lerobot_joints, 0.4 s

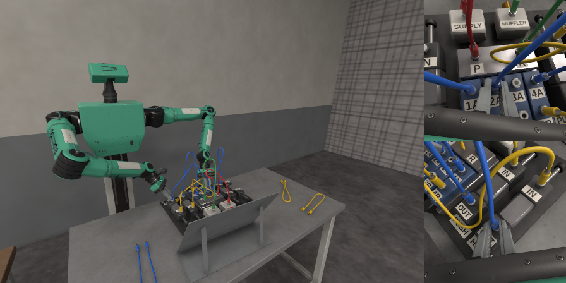R joints 78 -3 -120 107 -155 55 -95, 395 206 80, 36 52 -78, 82 -57 0, 13. L joints 64 92 -110 123 18 -21 60, 425 441 79, 59 -19 -78, -30 -95 0, 13. Torso joints 788. Base. Camera 1354 -139 706, -80 52 -29, 54 84 1
{"right_j1.pos": 78.3, "right_j2.pos": -3.3, "right_j3.pos": -120.0, "right_j4.pos": 107.1, "right_j5.pos": -154.8, "right_j6.pos": 55.2, "right_j7.pos": -94.9, "right_grip.pos": 12, "left_j1.pos": 63.8, "left_j2.pos": 92.2, "left_j3.pos": -110.2, "left_j4.pos": 122.9, "left_j5.pos": 17.8, "left_j6.pos": -20.9, "left_j7.pos": 60.0, "left_grip.pos": 11, "t1.pos": 787.7, "forward.pos": 0.0, "left.pos": 0.0, "turn_left.pos": 0.0}

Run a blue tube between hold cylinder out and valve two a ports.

{"right_j1.pos": 78.5, "right_j2.pos": -3.1, "right_j3.pos": -119.8, "right_j4.pos": 107.4, "right_j5.pos": -154.4, "right_j6.pos": 54.9, "right_j7.pos": -94.9, "right_grip.pos": 25, "left_j1.pos": 63.9, "left_j2.pos": 92.4, "left_j3.pos": -110.6, "left_j4.pos": 123.1, "left_j5.pos": 15.4, "left_j6.pos": -20.6, "left_j7.pos": 62.1, "left_grip.pos": 25, "t1.pos": 788.5, "forward.pos": 0.0, "left.pos": -0.1, "turn_left.pos": 0.0}
